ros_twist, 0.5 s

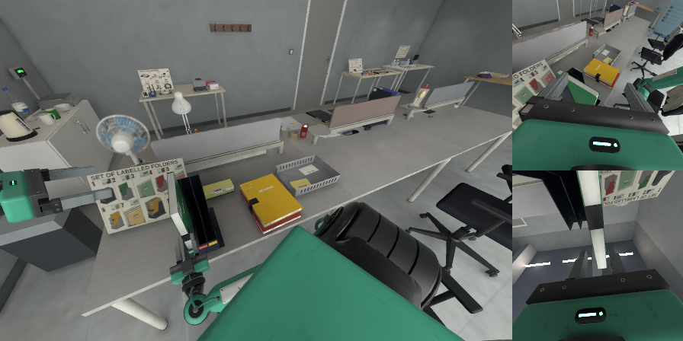R 507 -116 212, 90 -36 25, 39 92 -5, 40. L 575 -20 521, 4 -93 -36, -100 -5 2, 110. Base. Camera 112 -61 791, 52 -56 -64, -73 -68 0

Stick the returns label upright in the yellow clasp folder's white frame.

right_twist: {linear: {x: -0.027, y: -0.064, z: -0.018}, angular: {x: -0.49, y: 0.51, z: 0.03}}
right_gripper: {position: 0.040}
left_twist: {linear: {x: 0.001, y: -0.001, z: 0.000}, angular: {x: 0.00, y: 0.00, z: 0.00}}
left_gripper: {position: 0.110}
cmd_vel: {linear: {x: 0.000, y: 0.000}, angular: {z: 0.000}}
